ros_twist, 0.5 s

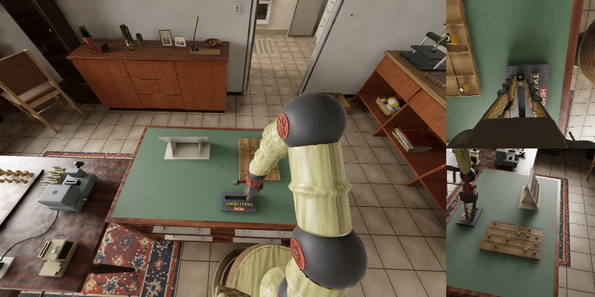R 409 152 48, 0 0 -100, -98 -20 0, 19. Base. Camera 48 211 943, 58 14 -80, 23 -97 0

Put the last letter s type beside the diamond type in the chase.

twist: {linear: {x: 0.000, y: 0.000, z: 0.000}, angular: {x: 0.00, y: 0.00, z: 0.00}}
gripper: {position: 0.035}
cmd_vel: {linear: {x: 0.000, y: 0.000}, angular: {z: 0.000}}
